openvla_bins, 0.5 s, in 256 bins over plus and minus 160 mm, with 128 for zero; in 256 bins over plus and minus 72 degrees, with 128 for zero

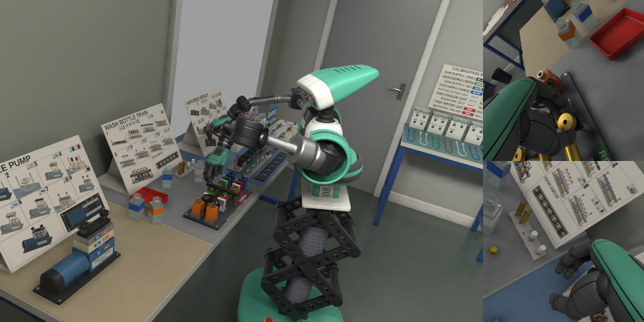R -120 -99 1947, -16 89 42, -98 -9 -19, 29, tips 15 25 124, 24 68 126, 6 69 125, -10 41 66, -21 39 60. L -127 70 1661, -15 90 42, 39 -34 86, 18, tips 15 -30 124, 24 -63 125, 6 -62 125, -11 -43 56, -22 -42 51. Base. Camera 882, 17 -89 -42

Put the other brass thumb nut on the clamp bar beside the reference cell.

128 128 128 128 128 128 76 128 128 128 128 128 128 128 128 128 128 128 128 128 128 128 127 133 130 128 128 128 7 128 128 128 128 128 128 128 128 128 128 128 128 128 128 128 128 128 128
